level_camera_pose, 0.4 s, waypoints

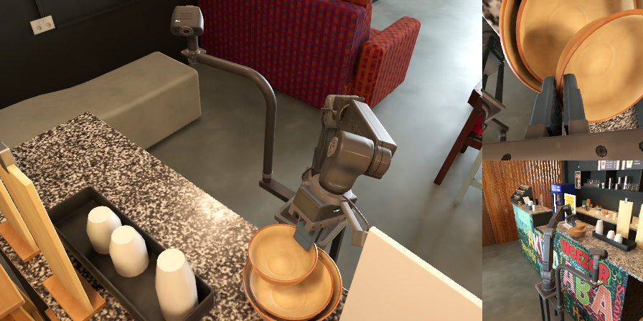R 117 585 449, -28 95 -18, -79 -33 -52, 7. Camera 705, 0 67 75, 100 0 0
R529646362472595482421467448007

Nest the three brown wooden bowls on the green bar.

R533646358473595482421468448000
